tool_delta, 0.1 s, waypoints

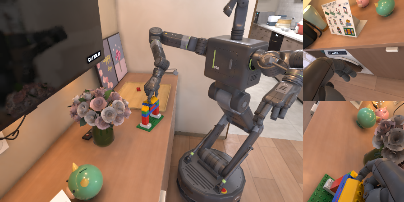R 6 529 1002, -7 100 4, -50 -1 -87, 38, tips 15 10 117, 15 82 116, 7 44 63, -10 42 56, -22 41 51. L 392 365 546, 0 100 0, 84 0 54, 77, tips 15 0 124, 24 -93 126, 6 -93 125, -10 -40 66, -21 -39 60. Base. Camera 692, 0 47 88, 100 0 0

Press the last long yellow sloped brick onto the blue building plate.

R499498501501501500485t502529494i504474492m500500500r500499500l500500500 L501500500500499501501t499501500i500499500m500500500r500500499l500500500 B500500500
